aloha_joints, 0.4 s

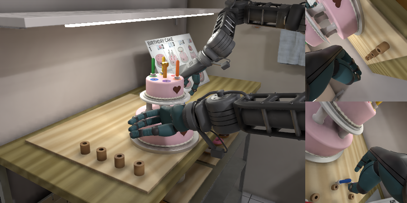R joints 99 49 -112 124 -136 78 -111, 507 -192 971, 6 -33 -94, 99 16 1, 22, tips 15 21 124, 15 72 126, 6 43 74, -10 40 66. L joints 77 58 -98 108 -1 -23 -8, 656 197 994, 96 17 -23, -12 96 25, 0, tips 14 -42 124, 21 -52 126, 4 -51 125, -13 -51 122. Torso joints 356. Base. Camera 596 780 1288, 3 -94 -34, -100 -3 0
[1.351, 1.014, -1.718, 1.883, -0.009, -0.407, -0.143, 0.00, 0.014, -0.042, 0.124, 0.021, -0.052, 0.126, 0.004, -0.051, 0.125, -0.013, -0.051, 0.122, 1.733, 0.855, -1.951, 2.164, -2.374, 1.358, -1.934, 0.23, 0.015, 0.021, 0.124, 0.015, 0.072, 0.126, 0.006, 0.043, 0.074, -0.010, 0.040, 0.066, 0.356, 0.000, 0.000, 0.000]

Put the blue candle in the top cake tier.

[1.355, 1.015, -1.719, 1.885, -0.006, -0.408, -0.144, 0.00, 0.015, -0.045, 0.122, 0.021, -0.050, 0.125, 0.004, -0.051, 0.125, -0.013, -0.051, 0.122, 1.736, 0.851, -1.987, 2.153, -2.384, 1.333, -1.921, 0.15, 0.015, 0.026, 0.124, 0.015, 0.066, 0.126, 0.006, 0.043, 0.074, -0.010, 0.040, 0.065, 0.354, 0.000, 0.000, 0.000]
